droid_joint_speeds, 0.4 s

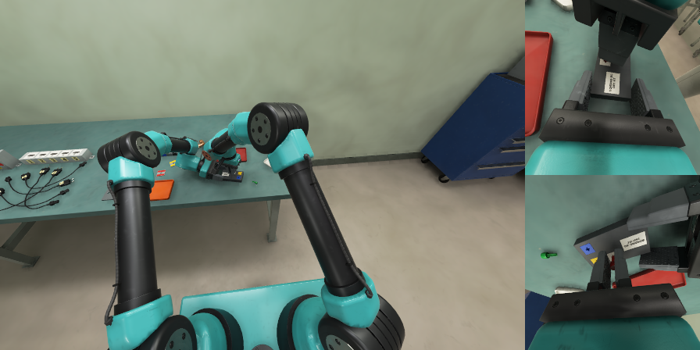R joints -29 60 86 -27 46 -105, 661 77 51, 3 -1 -100, 43 90 0, 11. L joints 6 62 71 46 76 51, 668 129 26, -21 -90 -37, -97 23 1, 59. Camera 48 -9 698, 65 -7 -75, -11 -99 0

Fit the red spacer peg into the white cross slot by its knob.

[0.01, 0.02, 0.01, -0.01, -0.02, 0.01, 0.98, 0.00, 0.00, 0.00, 0.00, 0.00, 0.00, 0.52]
